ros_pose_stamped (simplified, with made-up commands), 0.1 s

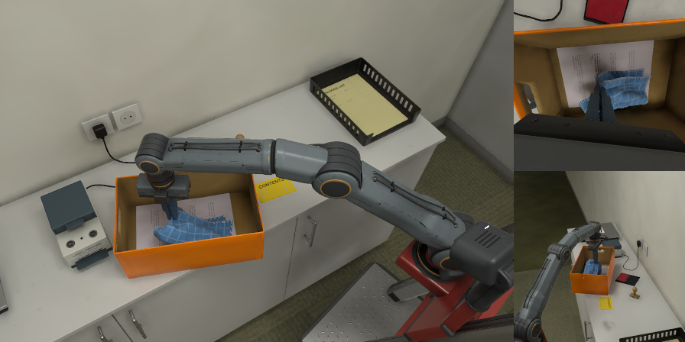R 671 472 110, 0 -1 -100, -73 -68 1, 3. Camera 46 759 1174, 43 -43 -80, -70 -72 1
pose: {position: {x: 0.6713, y: 0.4716, z: 0.1101}, orientation: {x: 0.916, y: -0.400, z: 0.000, w: 0.006}}
gripper: {position: 0.0030}

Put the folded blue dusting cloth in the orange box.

pose: {position: {x: 0.6864, y: 0.4906, z: 0.0846}, orientation: {x: 0.931, y: -0.365, z: -0.003, w: 0.002}}
gripper: {position: 0.0045}
